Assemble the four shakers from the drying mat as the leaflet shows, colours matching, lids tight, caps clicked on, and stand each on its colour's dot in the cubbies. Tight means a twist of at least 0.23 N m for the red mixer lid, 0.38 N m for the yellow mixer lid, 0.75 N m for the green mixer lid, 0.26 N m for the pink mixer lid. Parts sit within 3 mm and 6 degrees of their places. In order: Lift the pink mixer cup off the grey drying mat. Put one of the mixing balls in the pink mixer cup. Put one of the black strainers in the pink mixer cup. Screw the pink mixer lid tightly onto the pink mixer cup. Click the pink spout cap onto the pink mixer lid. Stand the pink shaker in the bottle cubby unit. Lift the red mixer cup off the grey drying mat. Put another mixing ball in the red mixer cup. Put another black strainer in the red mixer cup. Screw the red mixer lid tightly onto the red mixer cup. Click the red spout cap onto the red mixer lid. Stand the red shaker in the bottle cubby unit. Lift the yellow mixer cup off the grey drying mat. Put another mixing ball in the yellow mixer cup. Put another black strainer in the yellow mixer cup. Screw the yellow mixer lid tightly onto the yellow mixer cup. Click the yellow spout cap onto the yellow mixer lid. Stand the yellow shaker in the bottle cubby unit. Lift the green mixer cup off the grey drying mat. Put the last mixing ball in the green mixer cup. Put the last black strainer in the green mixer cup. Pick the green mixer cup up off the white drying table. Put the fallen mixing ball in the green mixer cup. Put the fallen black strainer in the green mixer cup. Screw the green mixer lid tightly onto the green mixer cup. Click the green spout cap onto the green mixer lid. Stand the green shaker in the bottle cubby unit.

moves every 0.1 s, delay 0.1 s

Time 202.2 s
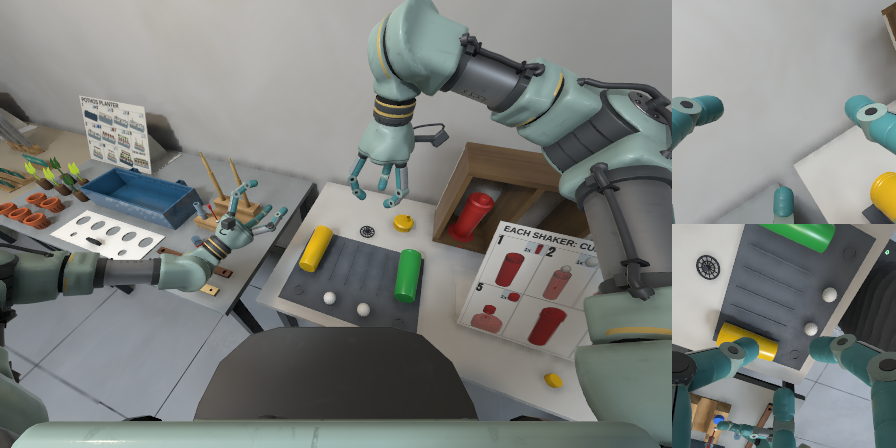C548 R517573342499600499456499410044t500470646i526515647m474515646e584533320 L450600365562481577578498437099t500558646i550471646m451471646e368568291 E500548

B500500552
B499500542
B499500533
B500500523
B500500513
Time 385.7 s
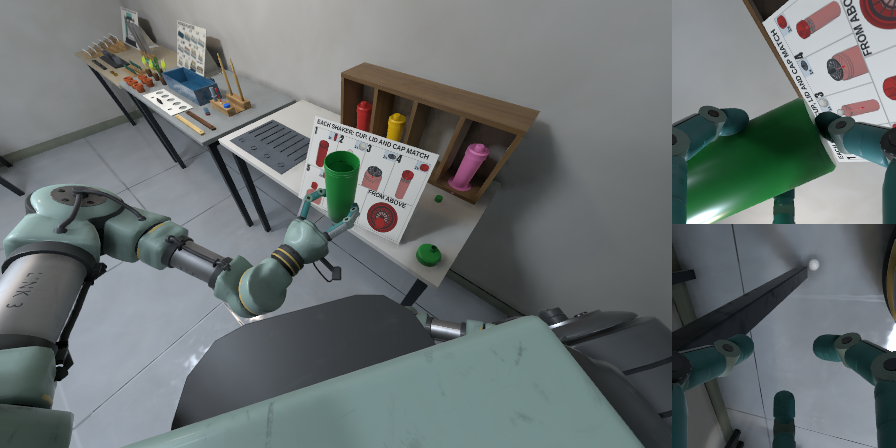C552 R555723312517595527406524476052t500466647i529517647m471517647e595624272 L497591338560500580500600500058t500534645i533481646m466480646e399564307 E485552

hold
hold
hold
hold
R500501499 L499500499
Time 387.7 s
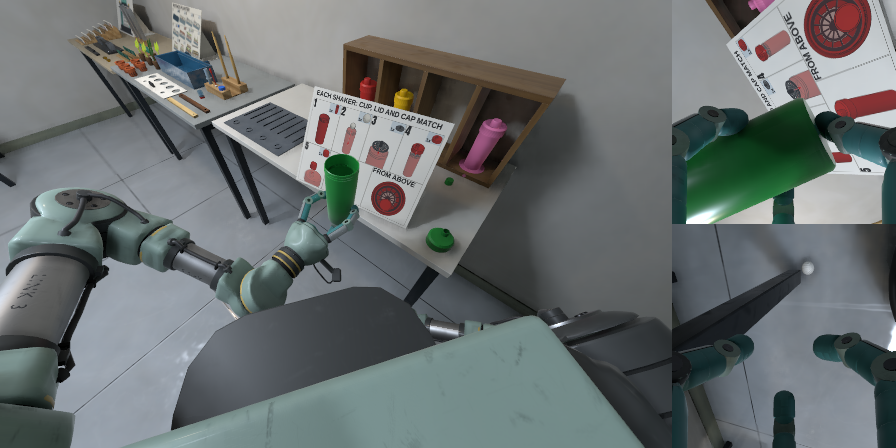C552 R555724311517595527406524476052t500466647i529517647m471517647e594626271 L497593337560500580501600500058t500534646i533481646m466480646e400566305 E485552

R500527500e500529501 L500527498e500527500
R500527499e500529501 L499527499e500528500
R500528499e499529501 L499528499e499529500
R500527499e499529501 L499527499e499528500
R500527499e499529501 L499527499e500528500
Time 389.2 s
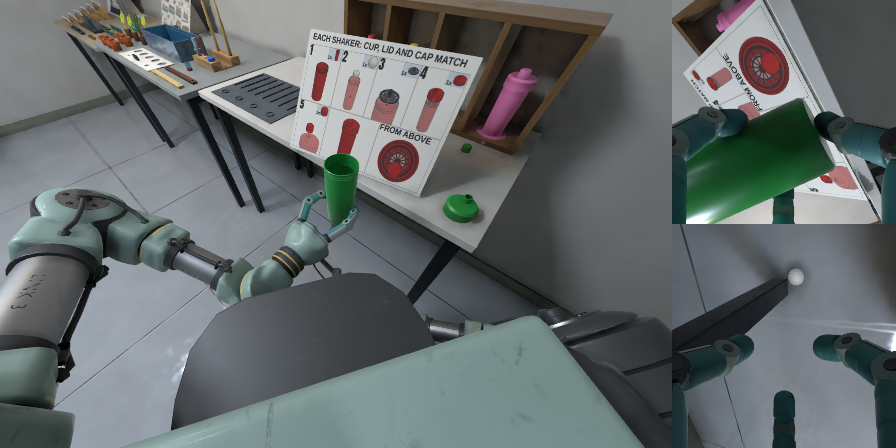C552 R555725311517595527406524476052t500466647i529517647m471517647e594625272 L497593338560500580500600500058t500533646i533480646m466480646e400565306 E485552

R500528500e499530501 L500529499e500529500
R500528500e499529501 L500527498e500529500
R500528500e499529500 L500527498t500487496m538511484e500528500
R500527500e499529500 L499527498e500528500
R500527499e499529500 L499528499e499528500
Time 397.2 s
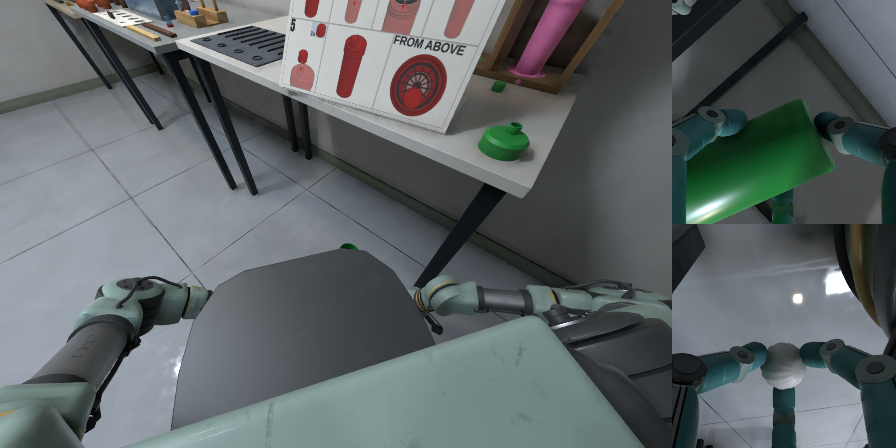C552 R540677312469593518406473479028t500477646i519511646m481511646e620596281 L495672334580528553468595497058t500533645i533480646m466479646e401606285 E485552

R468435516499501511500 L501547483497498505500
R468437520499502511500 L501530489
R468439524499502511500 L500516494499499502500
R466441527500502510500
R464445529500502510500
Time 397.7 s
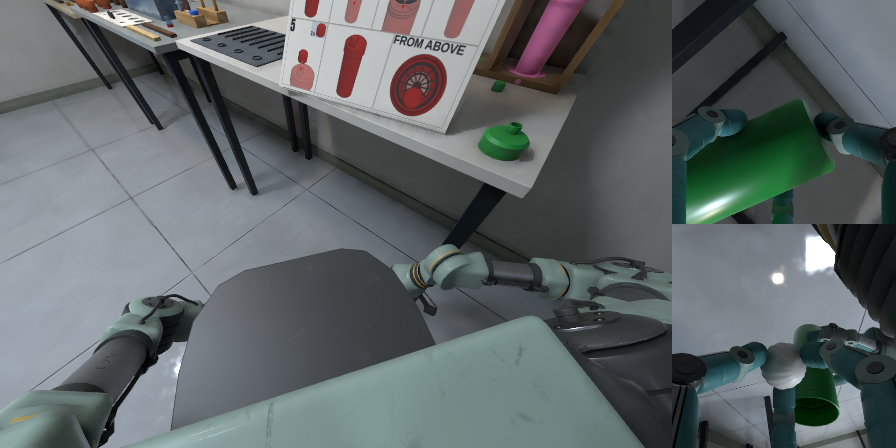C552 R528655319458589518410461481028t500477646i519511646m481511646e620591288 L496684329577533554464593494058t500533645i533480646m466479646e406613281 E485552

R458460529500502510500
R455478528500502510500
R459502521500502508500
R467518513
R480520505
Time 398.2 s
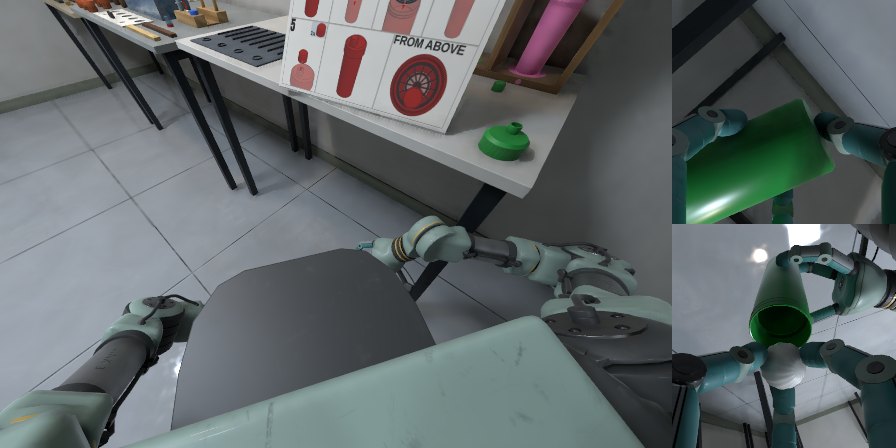C552 R511645330447583519415449484028t500477646i519511646m481511646e609597299 L496685329577534554464593493058t500533645i533480646m466479646e406613281 E485552

R490513501501500501500
R496504500
hold
hold
hold
Rt500508497i490493496m510494496
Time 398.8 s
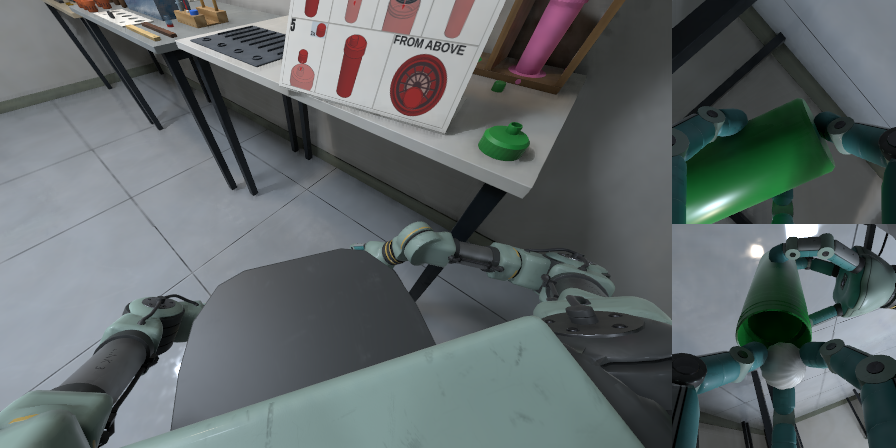C552 R508649331446582520416449484028t500477646i519511646m481511646e607601298 L496685329577534554464593493058t500533645i533480646m466479646e406613281 E485552

R500499499t500501500i499499500m501499500
Rt500499500i501501500m499501500
Rt500498500i502501500m498501500
Rt500497499i503502499m497501499
Rt500494500i506503500m494503500 Lt499489497
Rm495503500
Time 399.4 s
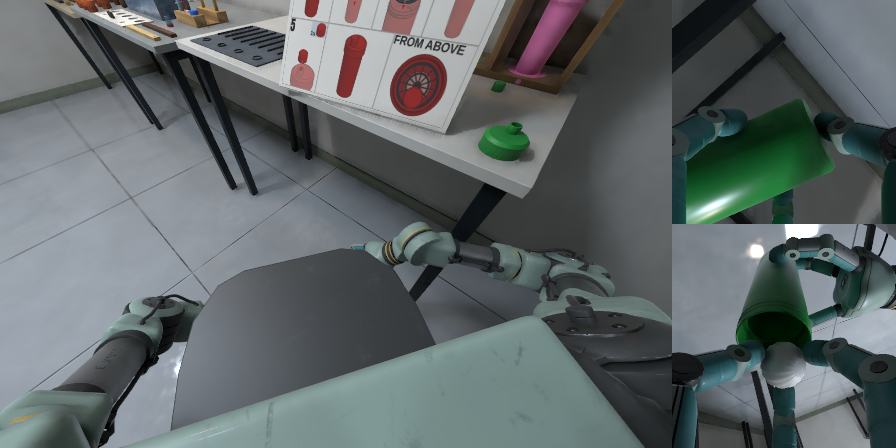C552 R508649331446582520416449484034t500475646i521512647m479512646e607601298 L496685329577534554464593493058t500533645i533480646m466479646e406613281 E485552

hold
hold
hold
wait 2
R504495498
R512488496500500498500
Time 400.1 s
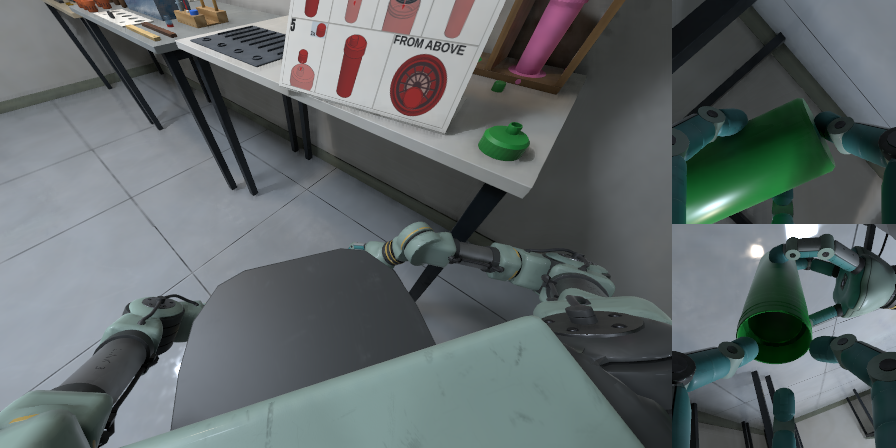C552 R508649331446582520416449484045t500470646i526515647m474515647e607601298 L496685329577534554464593493058t500533646i533480646m466479646e406613281 E485552

R525488490500500495500
R538498482501500491500
R547514475502499487500
R551527470502499485500
R552533468502499484500
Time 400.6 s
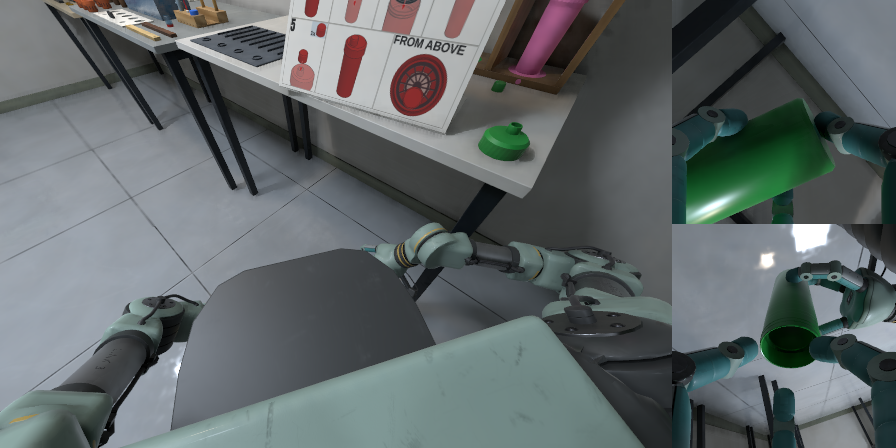C552 R519648327453586520412455483045t500470646i526515647m474515647e614594295 L496685329577533554464593493058t500533646i533480646m466479646e406613281 E485552

R551536468501499484500
R550537467501499485500
R549538467500499485500
R549539467500498485500
R547540467500498485500
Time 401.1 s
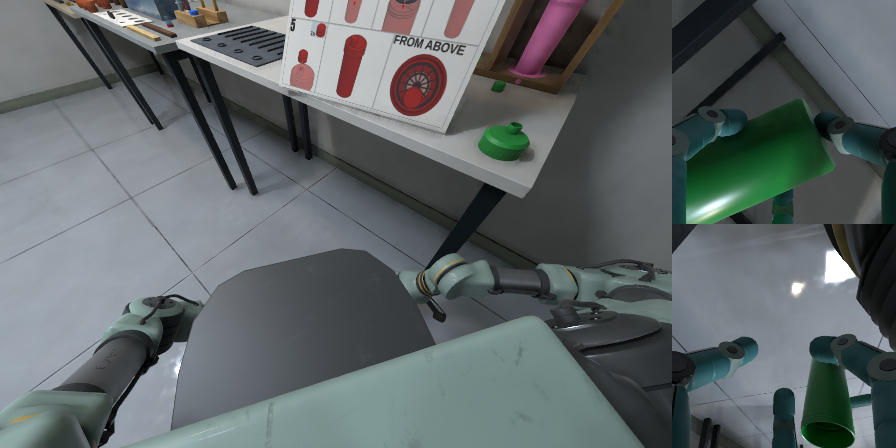C552 R541664313473594521405476481045t500469646i526515647m474515647e623588283 L496685329577534554464593493058t500533646i533480646m466479646e406613281 E485552

R545542466500498486500
R542544465500498486500
R540546464499498487500
R537548464498498487500
R535549463498497488500
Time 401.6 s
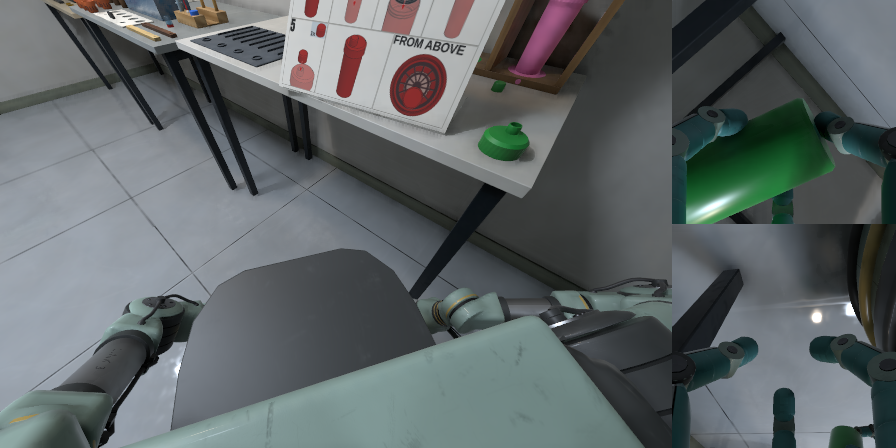C552 R557680301489597520403493479045t500469646i526515647m474515647e625589277 L496685329577534554464593493058t500533646i533480646m466479646e406613281 E485552

R532551463498497488500
R529552463498497489500
R526554463497497489500
R524555463497496490500
R523555463496496491500
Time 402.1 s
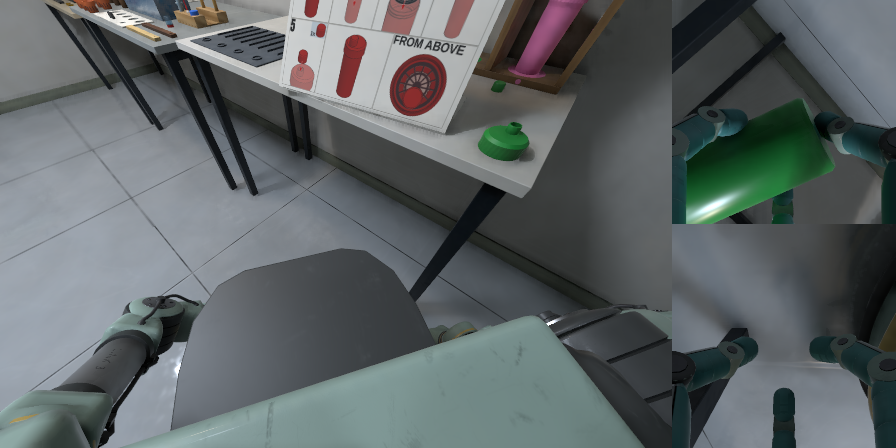C552 R570700287503599517403507475045t500469646i526515647m474515647e622597269 L496685330577534554464593493058t500533646i533480646m466479646e406613281 E485552

R522555463496496491500
R522554463496496492500
R520551465496496492500
R518544469496496493500
R513533477
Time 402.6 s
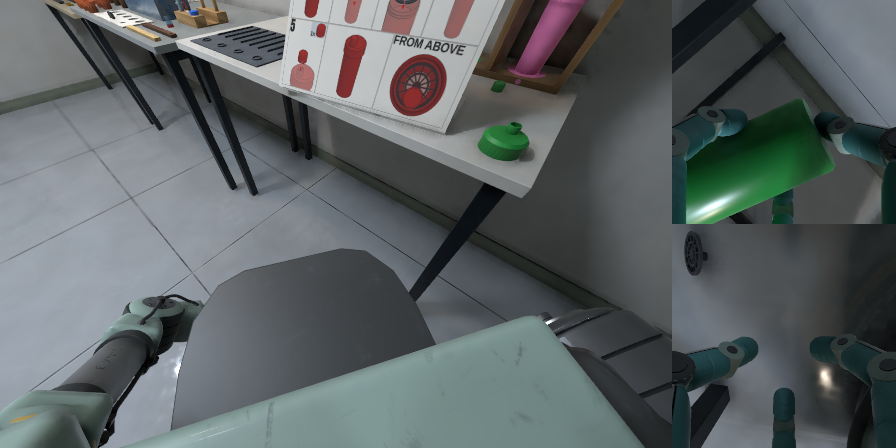C552 R580723272514598512407517469045t500469646i526515647m474515647e614609262 L496685330577534554464593493058t500533646i533480646m466479646e406613281 E485552

R508519486498498497500
hold
hold
hold
hold
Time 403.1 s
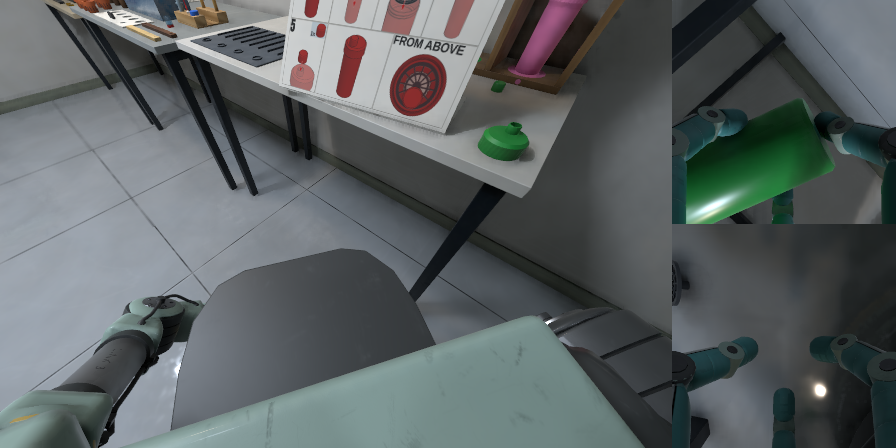C552 R583732266518598509408520466045t500469646i526515647m474515647e610614259 L496685330577534554464593493058t500533646i533480646m466479646e406613281 E485552

B499497503
B495487512
B489472524
B484458537
B481448545
B480444549
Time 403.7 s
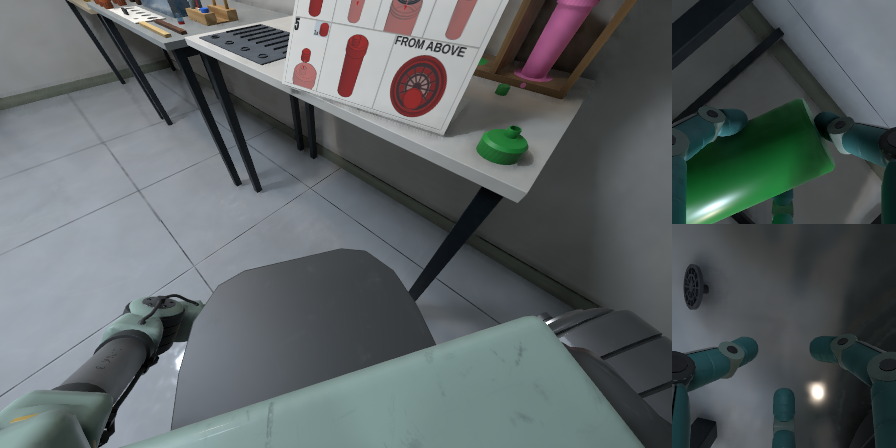C552 R584731266518598510408520466045t500469646i526515647m474515647e613614261 L496685330577533554464593494058t500533646i533480646m466479646e408613280 E485552

B480447546
B483456539
B488469528
R499498500 B494484514
hold
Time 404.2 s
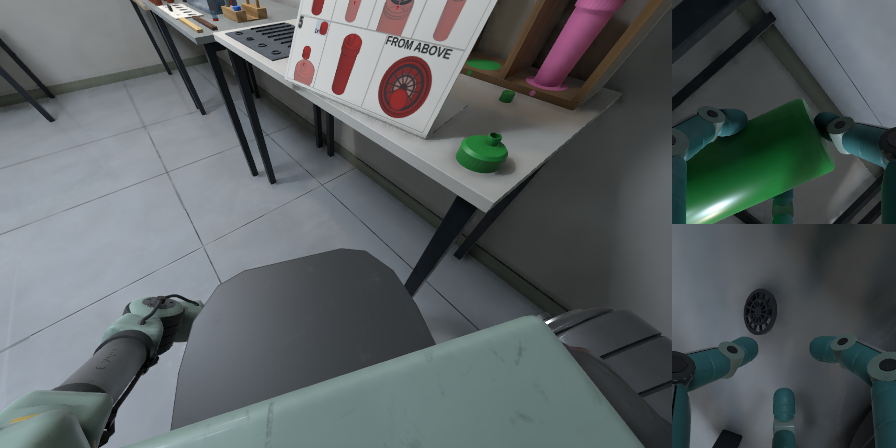C552 R582732266518598509408520466045t500469646i526515647m474515647e609614260 L495685330577534554464593494058t500533646i533480646m466479646e405613282 E485552

hold
hold
hold
hold
hold
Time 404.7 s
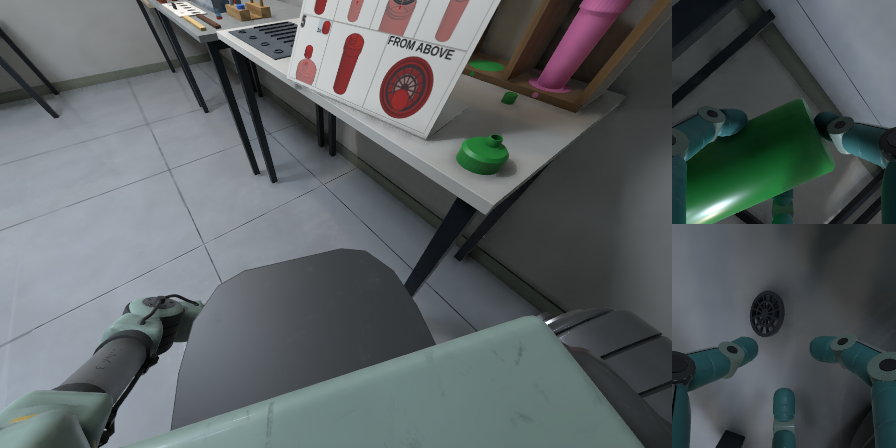C552 R583732266518598509408520466045t500469646i526515647m474515647e610615259 L496685330577534554464593493058t500533646i533480646m466479646e406613281 E485552

hold
R502511502t500505500i495497500m504498500
R504523503499500499500
R506534505t500505500i495497500m504498500
R507536505498500498500t500505500i496498500m504497500
R507532504t500501500i499499500m501499500 Lt499489497
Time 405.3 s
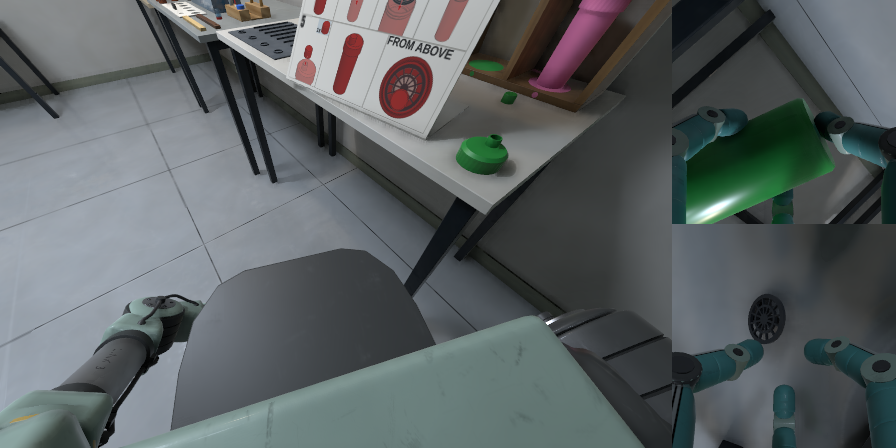C552 R584739267519598509408520466035t500475646i522512647m477513647e604620260 L496685330577534554464593493058t500533646i533480646m466479646e406613281 E485552

R507527503t500504499i494497498m505497498 Lt499489497
R507519503t500501500i499499500m502499500
R506513503t500503499i496498498m504498499
R504507502t500505498i493496497m507496497
Rt500500501i501501501m500500501
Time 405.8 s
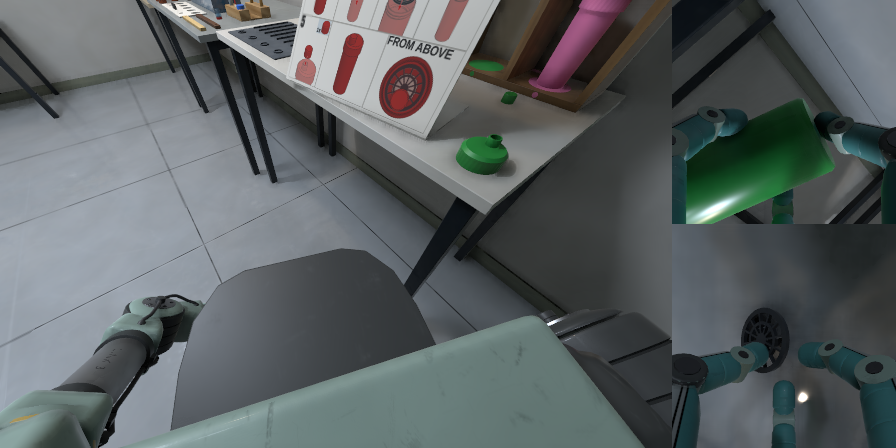C552 R587748268520598507409521465027t500478646i518510646m481511646e598624260 L496685330577534554464593493058t500533646i533480646m466479646e406613281 E485552

Ri503502502
hold
Rt500499500
hold
R502500500500501500500
R505503501
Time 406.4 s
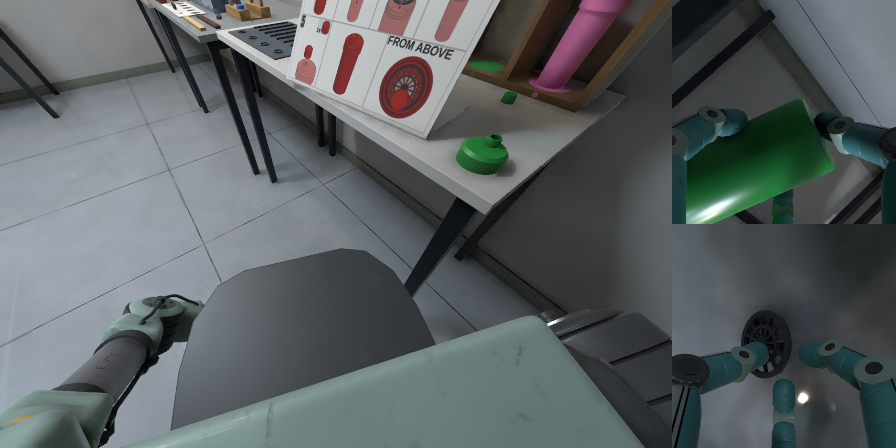C552 R587749269520598507409521465027t500478647i519511647m482511647e597625261 L496685330577534554464593493058t500533646i533480646m466479646e406613281 E485552

R509505503
R510506503
R510504504
R508500502
R507496503
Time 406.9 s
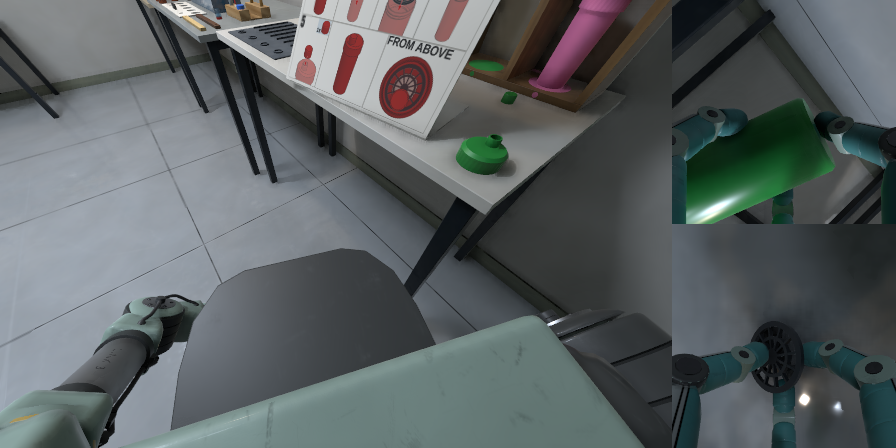C552 R591751270520598507408521466027t500478646i519511647m482511647e595626261 L496685330577534554464593493058t500533646i533480646m466479646e406613281 E485552

R507492502
R508489503
R509488503
R511488504
R512490504
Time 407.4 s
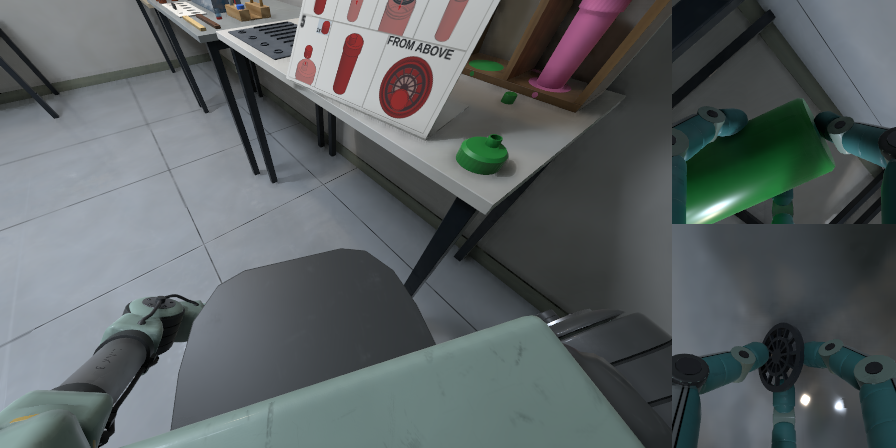C552 R594749271520598507408521466027t500478646i519511647m482511647e599623262 L496685330577534554464593493058t500533646i533480646m466479646e406613281 E485552

R514491505
R514493505
R515494505
R514496505
R514498505
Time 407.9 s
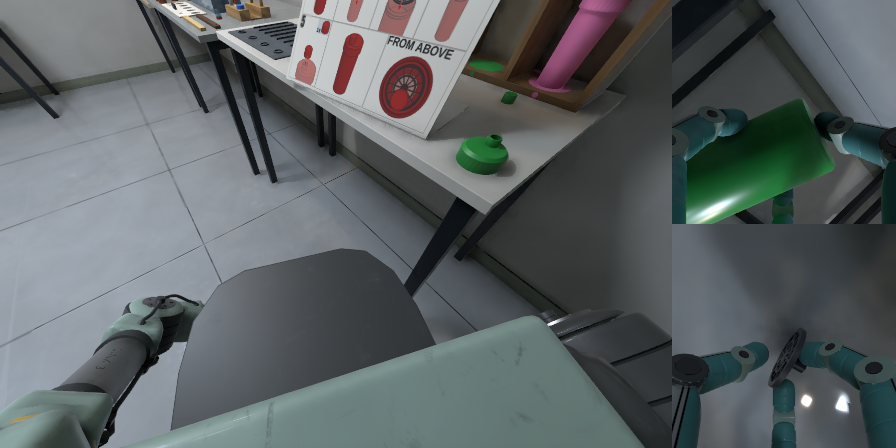C552 R599746273520598507408521466027t500478646i519511647m482511647e603620263 L496685330577534554464593493058t500533646i533480646m466479646e406613281 E485552

R513500505
R512498505
R511493504
R509484503500500501500
R506476502500500502500
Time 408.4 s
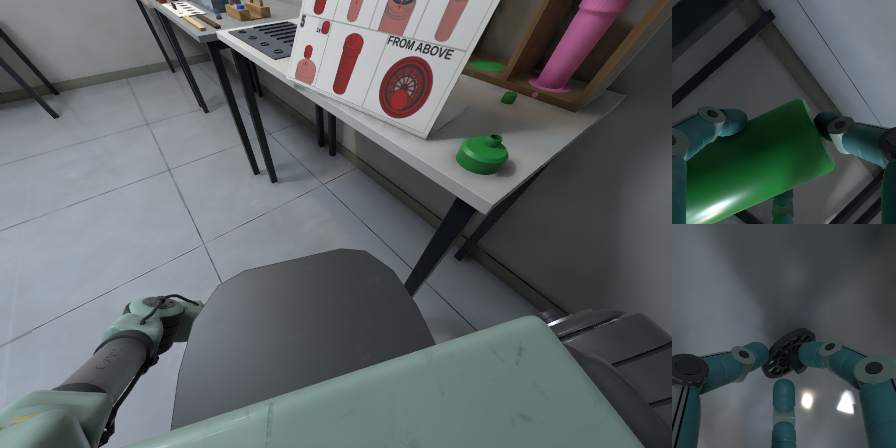C552 R604745275520598507408521466027t500478646i519511647m482511647e605618265 L496685330577534554464593493058t500533646i533480646m466479646e406613281 E485552

R501473500499500504500
R496476498498500506500
R494483498498500506500
R495490498
hold
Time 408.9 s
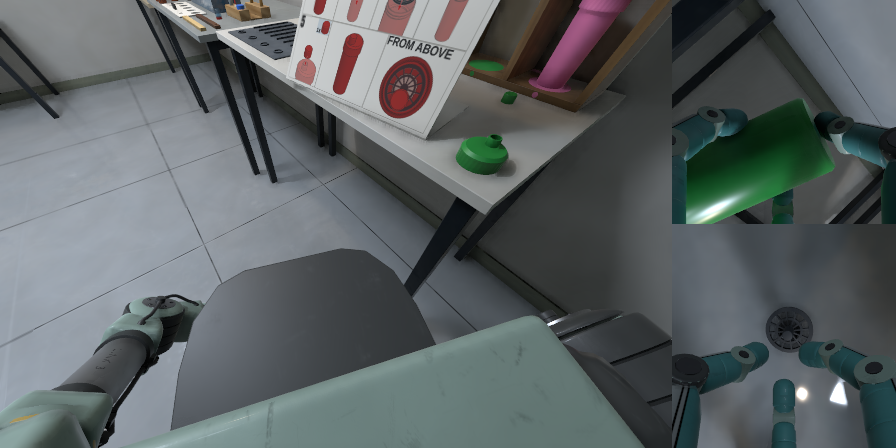C552 R604737274514599505407515466027t500478646i519511647m482511647e612611266 L496685330577533554464593493058t500533646i533480646m466479646e406613281 E485552

hold
hold
hold
R504509501498499503500
R507520502497499507500
R508530502496499508500
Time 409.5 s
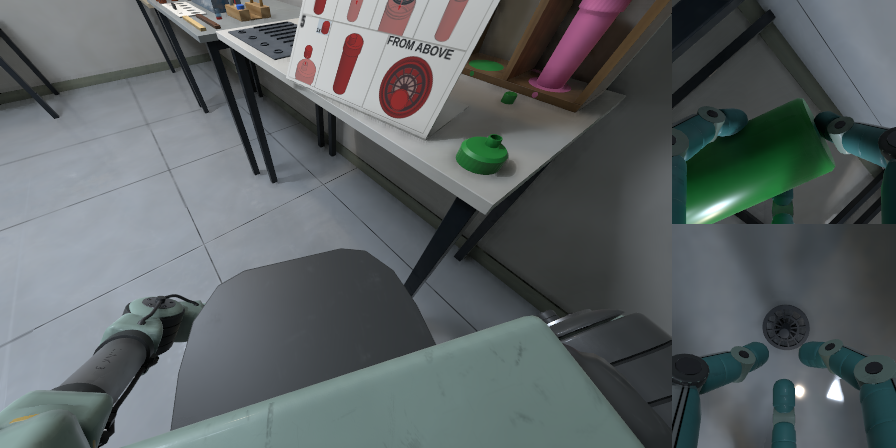C552 R604739274510599504407511465027t500478646i519511647m482511647e611611268 L496685330577534554464593493058t500533646i533480646m466479646e406613281 E485552

R506534502497500507500
R503531502
R502526502
R500518501
R500512501
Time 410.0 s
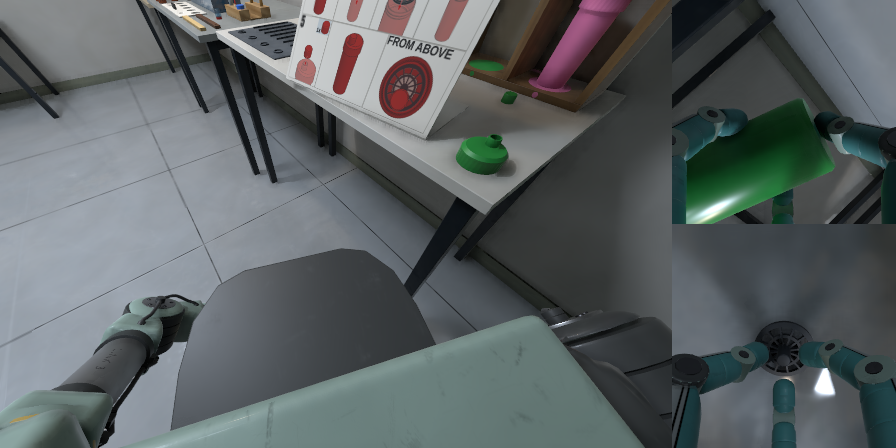C552 R605750275504600501406504465027t500478646i519511647m482511647e601620271 L496685330577534554464593493058t500533646i533480646m466479646e406613281 E485552

hold
hold
hold
hold
Rt500504500i496498500m504498500 Lt499489497
Rt500505500i495497500m505497500 Lt499489497
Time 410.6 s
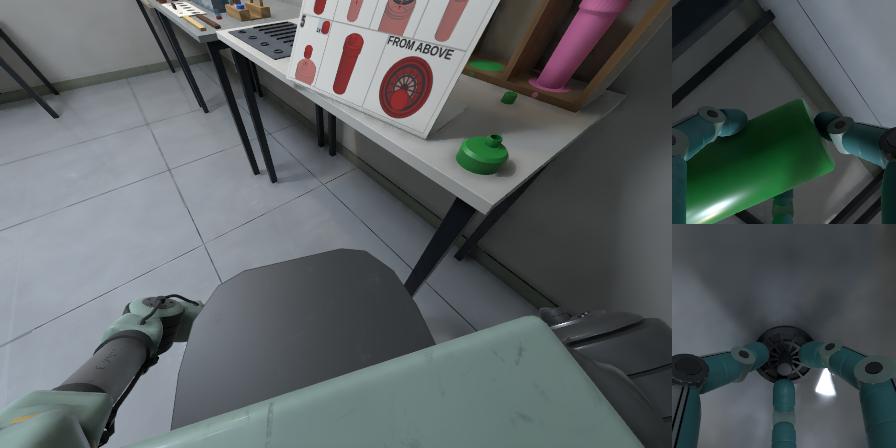C552 R605753275504600501407504465027t500478646i519511647m482511647e595624271 L496685330577534554464593493058t500533646i533480646m466479646e406613281 E485552

Rt500505500
Rt500505500i495497500m505497500
R500499500t500505500i495497500m505497500
Rt500505500i495497500m505497500
R500499500t500505500i495497499m505497499
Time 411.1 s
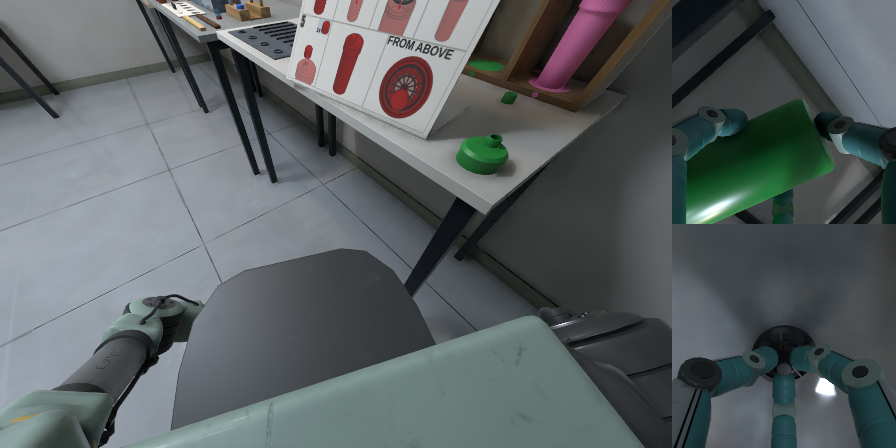C552 R605753275504600501407504465011t500487647i511507647m489507647e595624271 L496685330577534554464593493058t500533646i533480646m466479646e406613281 E485552

Rt500501499i497498498m503498498
Rt500504498i493496496m507496496
Rt500507495i489494493m511494493
R500497499t500508496
R500484499m510495494
R498470500t500507497i490495495
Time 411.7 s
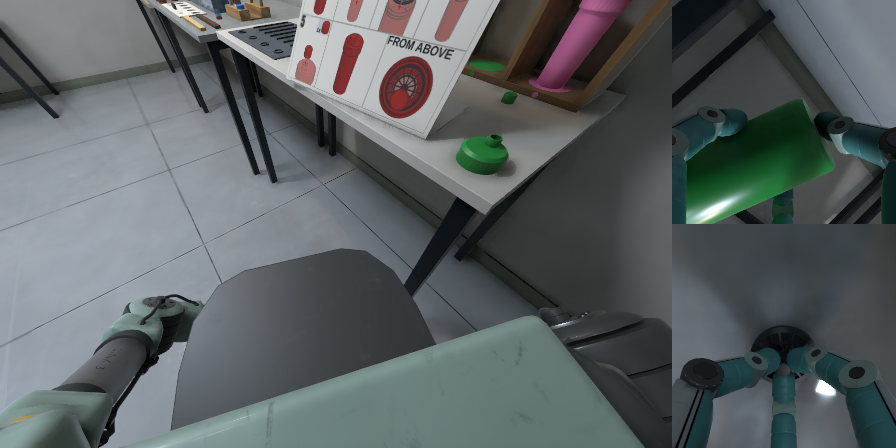C552 R605753275504600501406504465007t500488646i510506646m490505646e595624271 L496685330577534554464593493058t500533646i533480646m466479646e406613281 E485552

R487456506501500499500m509495495
R472449515503499498500
R456453524
R446461529504499498500
R445473530503500498500
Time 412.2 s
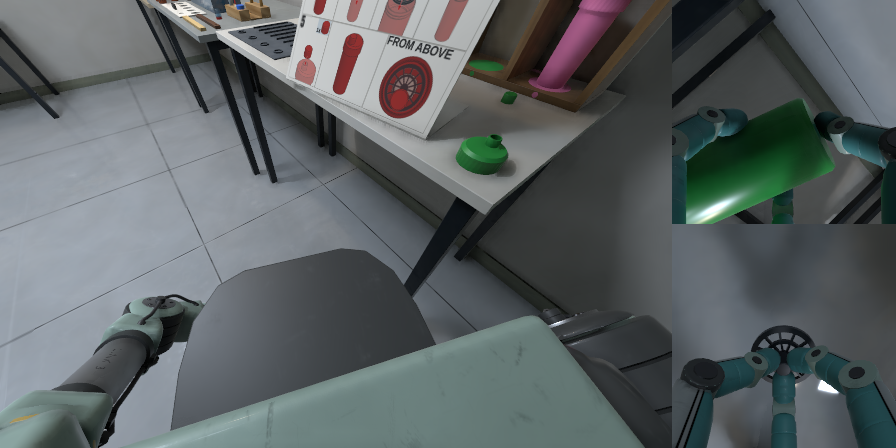C552 R595735280506600503407507464007t500488646i510506647m490505646e612610272 L496685330577533554464593494058t500533646i533480646m466479646e406613281 E485552

R451481525
R467488517501500499500
R482493509
hold
hold
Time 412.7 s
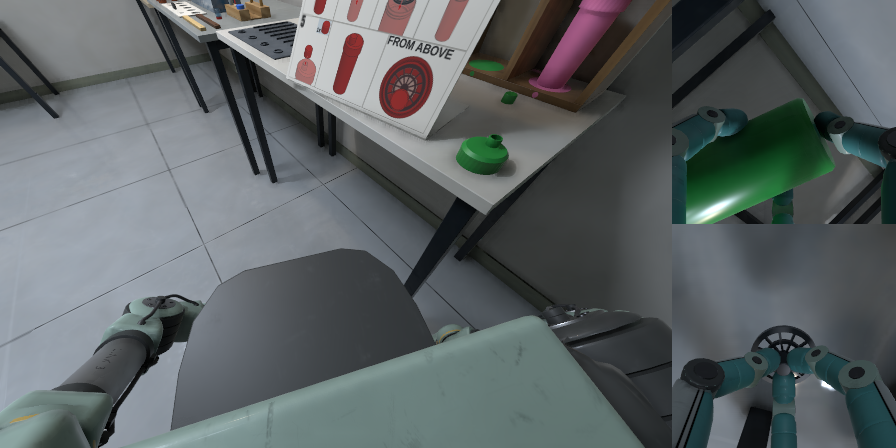C552 R582731287508600505407509464007t500488646i510506647m490505646e610610275 L496685329577534554464593493058t500533646i533480646m466479646e406613281 E485552

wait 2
R500497500e499498503 L500497500
R500495500e499496503 L500494500
R500491500e499492503 L500491500e500492500
R500487499e499488501 L500486499e500488500
R500482499e499484501 L499482499e500483500
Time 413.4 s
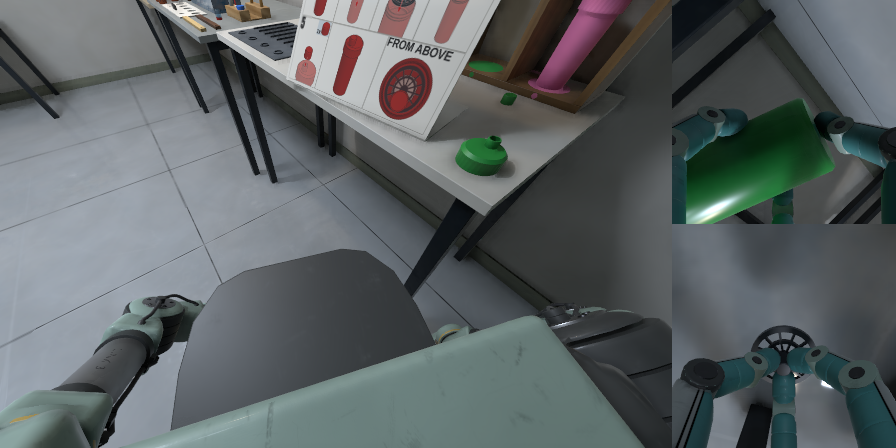C552 R582731287508600505407509465007t500488646i510506647m490505646e610610276 L496685330577534554464593493058t500533646i533480646m466479646e406612281 E485552

R500478500e499479500 L500478499e501479500
R500473500e500475501 L499474500e501475500
R500469500e501472501 L500469500e499472501
R500465499e503469501 L500465499e497470501
R500466499e503469501 L500465499e497470501
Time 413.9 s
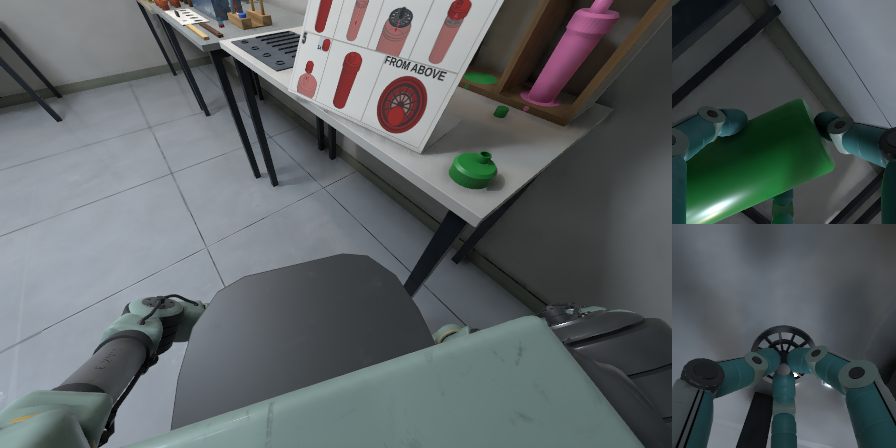C552 R582730287508600505407509464007t500488646i510506647m490505646e610609276 L496684330577533554464593494058t500533646i533480646m466479646e405611281 E485552

R500467499e502470500 L500467499e498470500
R500470500e500471500 L500469500e500471500
R500470500e499472500 L499470500e501471500
R500469500i491494494e500471501 L499469500e500470500
R500470500e499471501 L499470499e501471500
